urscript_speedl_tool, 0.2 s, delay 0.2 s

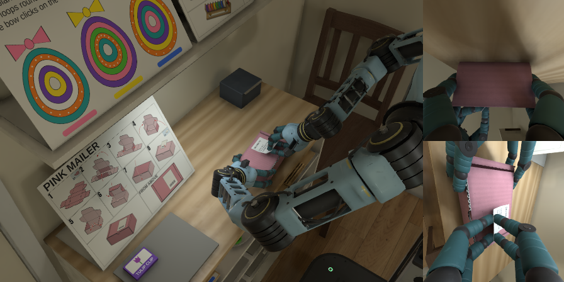R 195 978 893, -52 78 34, -67 -62 41, 0, tips 18 -5 131, 19 6 131, -19 6 130, -19 -5 130. L 128 1027 837, 45 57 69, -84 1 54, 105, tips 19 61 131, 19 -60 131, -19 -60 131, -19 60 131. Base. Camera 1066, 0 73 68, 100 1 0

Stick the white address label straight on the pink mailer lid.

speedl(in_tool([-0.002, 0.009, 0.007, 0.73, -0.01, -0.01]), a=5) # right
rq_move(255) # right
set_thumb([0.000, 0.000, 0.000]) # right
set_index([0.000, 0.000, 0.000]) # right
set_middle([0.000, 0.000, 0.000]) # right
set_ring([0.000, 0.000, 0.000]) # right
speedl(in_tool([0.000, 0.000, 0.000, 0.00, 0.00, 0.00]), a=5) # left
rq_move(49) # left
set_thumb([0.000, 0.000, 0.000]) # left
set_index([0.000, 0.000, 0.000]) # left
set_middle([0.000, 0.000, 0.000]) # left
set_ring([0.000, 0.000, 0.000]) # left
set_base([0.000, 0.000, 0.00])
